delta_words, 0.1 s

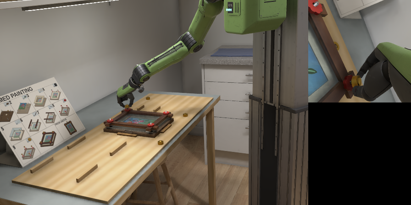R -181 563 1769, 4 90 44, -99 0 10, 8, tips 12 31 124, 15 64 125, 6 45 62, -10 43 56. Base. Camera 648, -2 30 95, 100 7 0

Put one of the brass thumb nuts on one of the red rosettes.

R down 1 tipaway 0 close 8t504513496i502487496m500500500r500500500 B500500500
